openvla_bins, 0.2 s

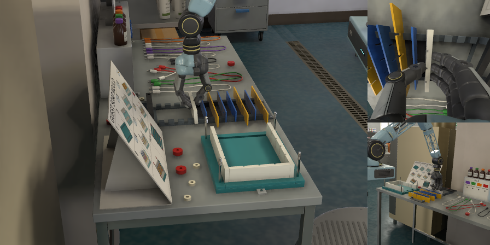R 29 -81 1953, 2 90 44, -99 6 -9, 7, tips 0 -17 176, 30 13 178, 0 13 178, -30 13 178. Base. Camera 1736, -2 -90 -44

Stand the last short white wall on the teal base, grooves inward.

128 124 126 128 128 128 0 128 133 124 128 126 127 128 126 127 128 126 127 128 128 128
